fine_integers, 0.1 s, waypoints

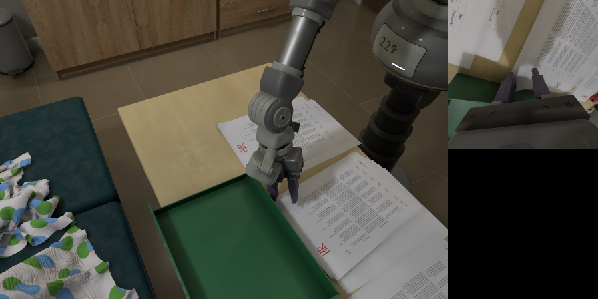R 583 161 779, -10 31 -94, -67 68 30, 36. Camera 918 489 1438, -31 -58 -75, -89 46 1
58310,16107,77946,-11352,28605,5219,3635

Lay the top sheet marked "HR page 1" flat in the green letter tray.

57462,16896,79195,-12133,27724,10603,3635
